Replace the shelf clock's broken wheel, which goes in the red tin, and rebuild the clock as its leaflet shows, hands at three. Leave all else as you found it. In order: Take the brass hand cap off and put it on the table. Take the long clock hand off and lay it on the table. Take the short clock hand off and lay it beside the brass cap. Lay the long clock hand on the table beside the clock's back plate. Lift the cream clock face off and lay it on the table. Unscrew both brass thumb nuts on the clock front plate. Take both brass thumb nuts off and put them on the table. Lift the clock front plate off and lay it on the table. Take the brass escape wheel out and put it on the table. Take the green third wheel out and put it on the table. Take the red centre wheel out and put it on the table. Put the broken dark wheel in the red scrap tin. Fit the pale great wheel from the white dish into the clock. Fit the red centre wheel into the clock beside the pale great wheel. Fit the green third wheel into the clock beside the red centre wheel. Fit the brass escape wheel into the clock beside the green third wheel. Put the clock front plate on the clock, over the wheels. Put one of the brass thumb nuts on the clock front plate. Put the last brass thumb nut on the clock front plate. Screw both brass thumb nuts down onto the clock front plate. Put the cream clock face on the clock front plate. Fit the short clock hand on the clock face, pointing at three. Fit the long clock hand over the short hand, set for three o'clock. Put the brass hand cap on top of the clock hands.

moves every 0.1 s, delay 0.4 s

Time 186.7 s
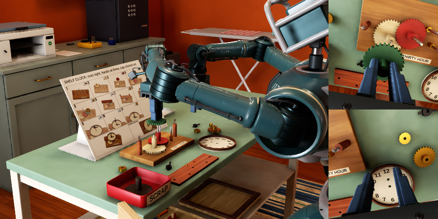C517 R537623641500600500560500580030e604571674 L495610598501600499560500580017e506564524

R509517507 L500529518
L499529507
L500520501
hold
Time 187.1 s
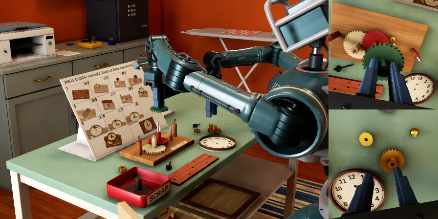C517 R548632650500600500560500580030e618577678 L496611615501600500560500580017e515567545

R500500500
hold
hold
L500503499
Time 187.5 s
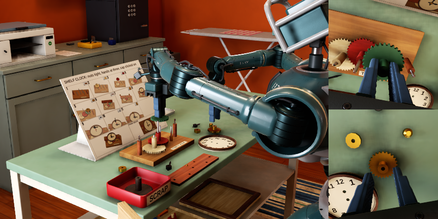C517 R550635651500600500560500580030e619578678 L496621618500600500560500580017e515571546

L500507498
L500508499
L500507500
L500506500
L500506500
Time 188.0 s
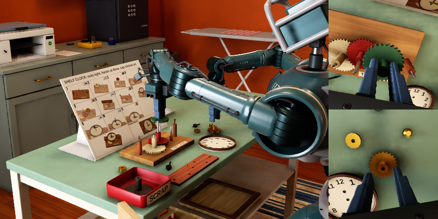C517 R550635651500600500560500580030e619578678 L496622618500600500560500580017e514572545

L500504500
hold
hold
R500511500 L500508500
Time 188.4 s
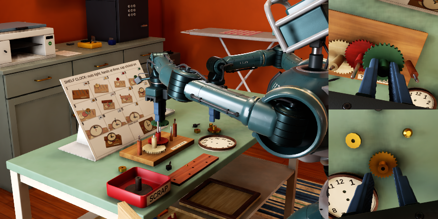C517 R550635651500600500560500580030e619578678 L496625618500600500560500580017e514573545

R500521499 L500516500
R500521499 L500519500e499505499
R500515500e499502500 L500518499
R500508500 L500514500
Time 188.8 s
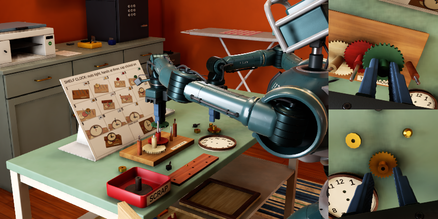C517 R550637651500600501560500580030e619579678 L497627618500600500560500580017e514574545

R500503500 L500511500
hold
hold
hold
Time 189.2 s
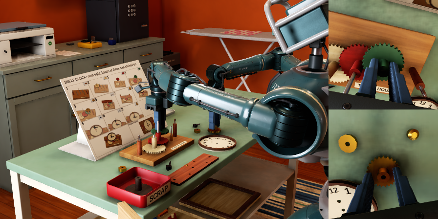C517 R550644651500600500560500580030e619580678 L497635618500600500560500580017e513577545

R500500500499500500469 L500501500500500500514
hold
R500500500500500500500
hold
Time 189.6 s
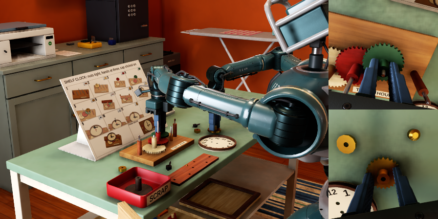C517 R550644651500600500560500580029e619581678 L497636618500600500560500580017e513577545

hold
L500500500
L500494500
L500483500
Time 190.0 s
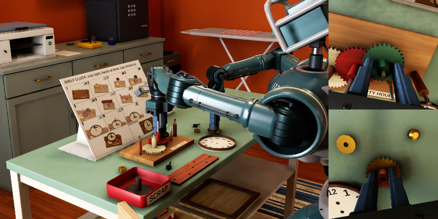C517 R550644651500600500560500580017e619581678 L497636618500600500560500580031e513578544

L500473500
L500467500
L500467500500501500540
L500470500500503500540
L501477498500508500540
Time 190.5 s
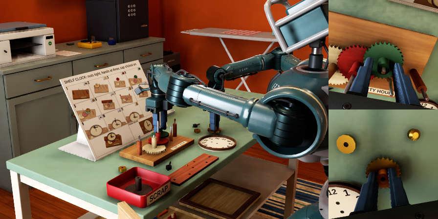C517 R550644651500600500560500580017e619581678 L497629618500600500560500580031e513575544

L503486495500514500535
L504493491500517500500
L506496486499518500500e492493484
R499492500 L509499483499518500500
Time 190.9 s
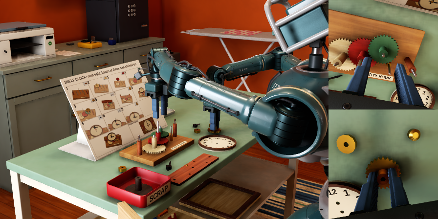C517 R550644651500600500560500580017e619581678 L497616617500600500564500577050e515569545

R498479499 L511501479500518500500
R491469494 L512503476500518499500
R480465485 L513504474500518499500
R471466478 L514507472500518500500
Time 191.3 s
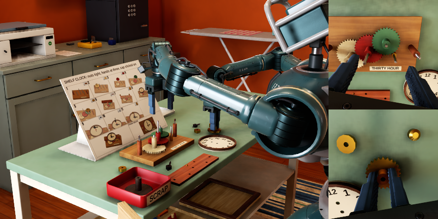C517 R550644651500600500560500580017e619580678 L499614613500600500581500559076e511567538

R465471474 L515508470500518500500
R462476471e457483482 L516510469499518499500e491500472
R461479469e456483479 L516511469499518499500e493502472
R460482469 L515512469500518499500
